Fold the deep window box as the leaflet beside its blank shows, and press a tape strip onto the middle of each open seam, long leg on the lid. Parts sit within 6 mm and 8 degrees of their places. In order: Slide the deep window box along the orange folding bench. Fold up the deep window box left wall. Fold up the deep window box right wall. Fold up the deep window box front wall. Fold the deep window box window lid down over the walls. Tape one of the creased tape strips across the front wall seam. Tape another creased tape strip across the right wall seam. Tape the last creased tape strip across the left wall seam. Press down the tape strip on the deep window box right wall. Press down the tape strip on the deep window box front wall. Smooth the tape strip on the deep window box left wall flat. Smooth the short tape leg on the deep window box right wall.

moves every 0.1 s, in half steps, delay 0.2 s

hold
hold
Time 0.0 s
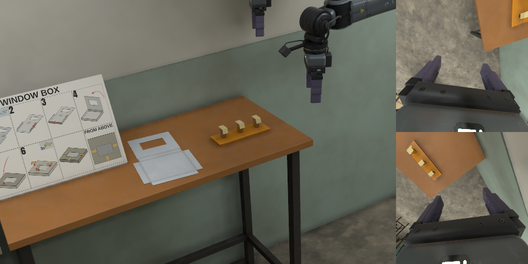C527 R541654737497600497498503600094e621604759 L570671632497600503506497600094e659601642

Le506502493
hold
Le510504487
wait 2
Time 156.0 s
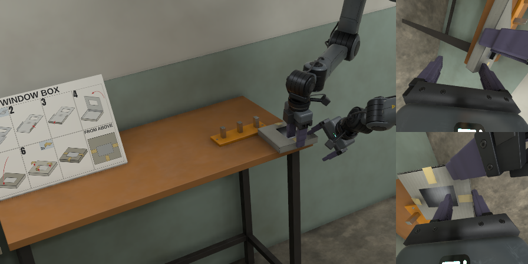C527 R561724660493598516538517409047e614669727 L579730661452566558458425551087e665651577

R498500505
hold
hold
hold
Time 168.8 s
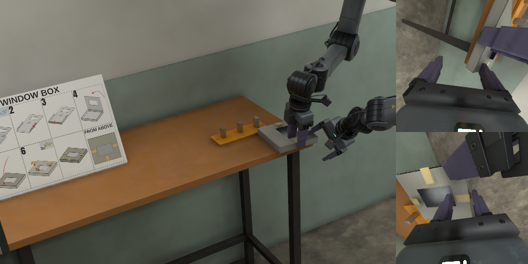C527 R561724658493598516538518409046e613669726 L579730661452566558458425551087e665651577

hold
hold
hold
hold
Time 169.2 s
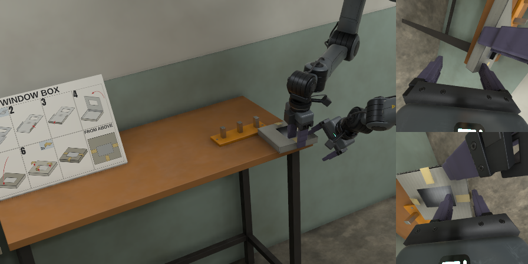C527 R561724658493598516538518409046e613669726 L579730661452566558458425551087e665651577

hold
hold
hold
hold
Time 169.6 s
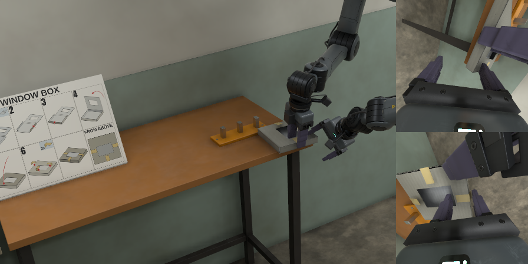C527 R561724658493598516538518409046e613669726 L579730661452566558458425551087e665651577

hold
hold
hold
hold
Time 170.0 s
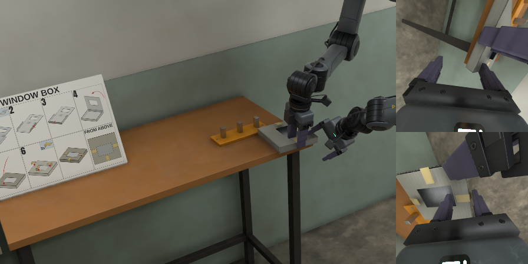C527 R561724658493598516538518409046e613669726 L579730661452566558458425551087e665651577

hold
hold
hold
hold
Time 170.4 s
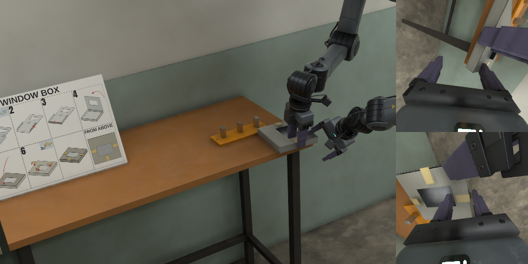C527 R561724658493598516538518409046e613669726 L579730661452566558458425551087e665651577

hold
hold
hold
hold
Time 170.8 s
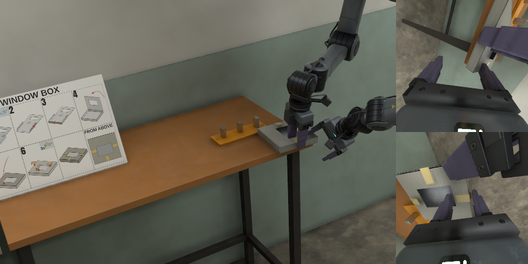C527 R561724658493598516538518409046e613669726 L579730661452566558458425551087e665651577

hold
hold
hold
hold
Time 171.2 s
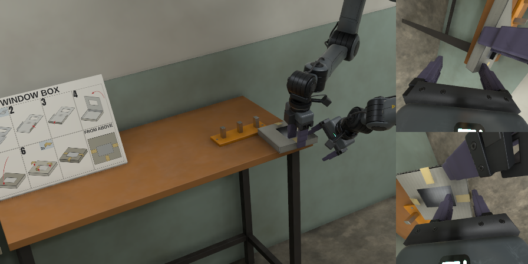C527 R561724658493598516538518409046e613669726 L579730661452566558458425551087e665651577

hold
hold
hold
hold
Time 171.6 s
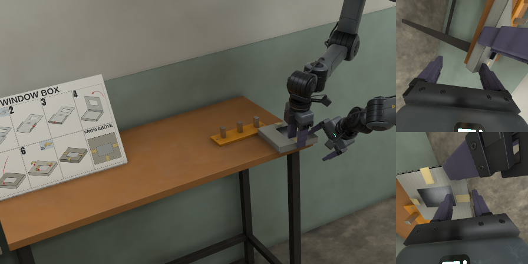C527 R561724658493598516538518409046e613669726 L579730661452566558458425551087e665651577

hold
hold
hold
hold
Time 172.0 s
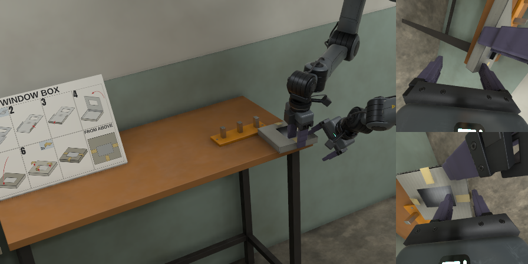C527 R561724658493598516538518409046e613669726 L579730661452566558458425551087e665651577

hold
hold
R501492497 L502506499
R503482497 L500502500
